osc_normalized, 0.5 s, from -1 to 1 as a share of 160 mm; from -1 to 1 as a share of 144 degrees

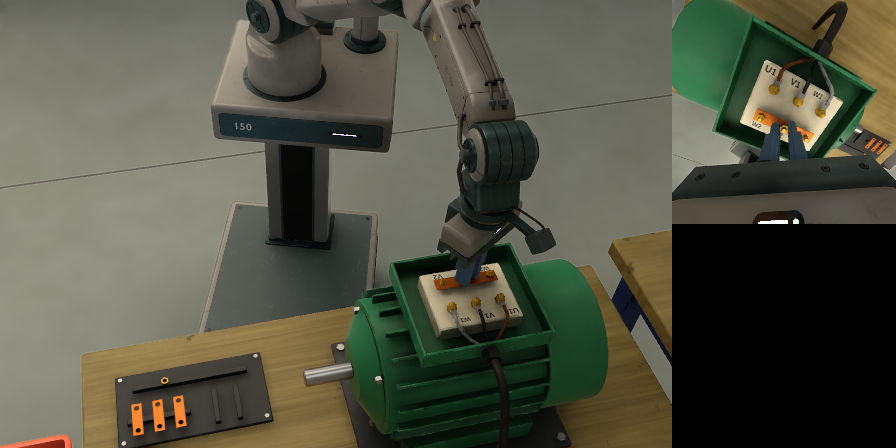R 628 335 289, 0 -2 -100, 77 -63 1, 10. Camera 1323 198 1128, -67 -5 -74, -9 100 3

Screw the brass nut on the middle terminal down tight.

[0.001, -0.001, 0.031, 0.000, 0.000, 0.001, 0.55]
